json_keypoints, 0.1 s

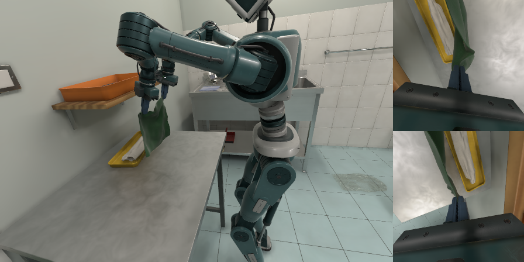R 515 -107 1101, 34 1 -94, 94 0 34, 2. L 519 94 1088, 34 0 -94, -85 42 -31, 2. Base. Camera 55 773 1330, 29 -86 -42, -96 -27 -10
{"right": {"points": [475.1, -108.1, 1213.6, 505.0, -106.7, 1096.9, 525.7, -106.8, 1104.3]}, "left": {"points": [477.6, 94.2, 1201.1, 509.1, 98.8, 1084.8, 527.9, 89.6, 1091.7]}, "base": [0.0, 0.0, 0.000]}

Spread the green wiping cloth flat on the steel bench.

{"right": {"points": [454.1, -112.0, 1197.8, 481.0, -110.5, 1080.3, 501.8, -110.5, 1087.1]}, "left": {"points": [457.9, 94.3, 1183.2, 486.9, 98.8, 1066.4, 504.7, 90.1, 1072.3]}, "base": [0.0, 0.1, 0.000]}
